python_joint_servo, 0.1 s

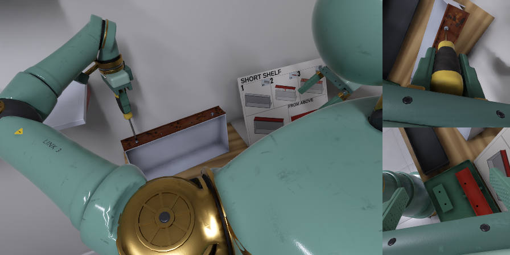R joints 30 62 -13 118 -109 101 -70, 397 -254 1146, 13 65 -75, 98 -20 0, 110. L joints 104 50 -89 87 -126 123 105, 505 311 1190, 0 -1 -100, 94 35 0, 29. Torso joints 428. Base. Camera -80 230 1568, 74 -15 -66, -25 -97 -7
right.servo_j([0.527, 1.087, -0.228, 2.061, -1.902, 1.756, -1.229])
right.gripper.move(0.110)
left.servo_j([1.814, 0.870, -1.557, 1.510, -2.196, 2.142, 1.837])
left.gripper.move(0.029)
torso.move(0.428)
base.move(0.000, 0.000, 0.000)

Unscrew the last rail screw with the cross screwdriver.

right.servo_j([0.527, 1.087, -0.227, 2.061, -1.901, 1.755, -1.230])
left.servo_j([1.861, 0.866, -1.625, 1.511, -2.144, 2.096, 1.348])
left.gripper.move(0.000)
